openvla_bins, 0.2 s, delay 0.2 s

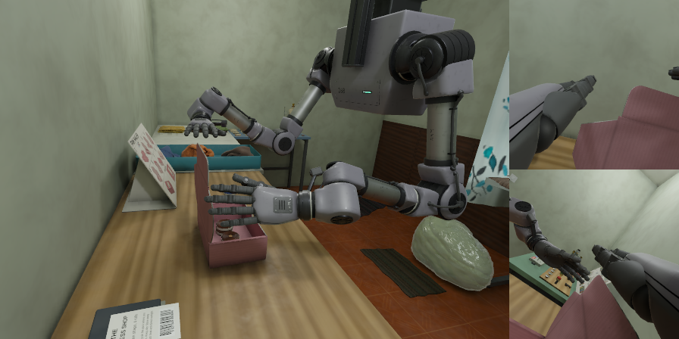R -137 -43 786, 8 96 -26, 22 -27 -94, 29, tips 56 104 75, 30 143 97, 5 153 102, -20 144 98, -44 122 85. L -29 78 635, -67 21 71, 75 22 63, 30, tips 56 -104 75, 30 -144 97, 5 -153 102, -20 -145 97, -44 -122 85. Base. Camera 1256, 6 -95 -31

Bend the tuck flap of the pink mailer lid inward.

128 129 127 128 128 128 78 128 128 128 128 128 128 128 128 128 128 128 128 128 128 128 128 128 128 128 128 128 79 128 128 128 128 128 128 128 128 128 128 128 128 128 128 128 128 128 128
